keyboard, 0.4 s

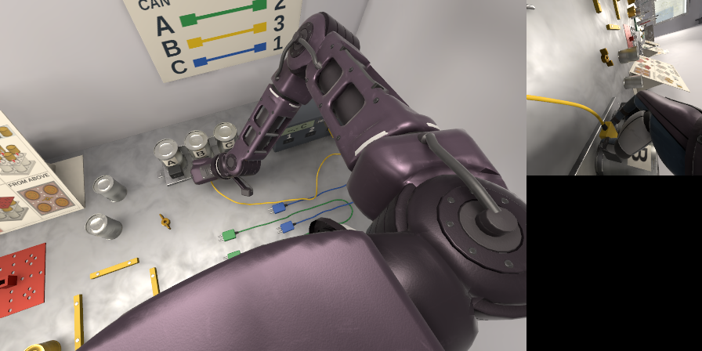R -166 621 296, -19 85 50, -94 -1 -34, 12, tips 12 19 104, 13 49 106, 5 37 56, -9 34 50, -18 33 46. Base. Head -26 65. Camera 676, 0 91 42, 100 0 0

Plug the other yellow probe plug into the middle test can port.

> a1 w1 e1 x12 index 1 0 -1 middle 0 1 -2 ring 0 2 -3 little 0 2 -2
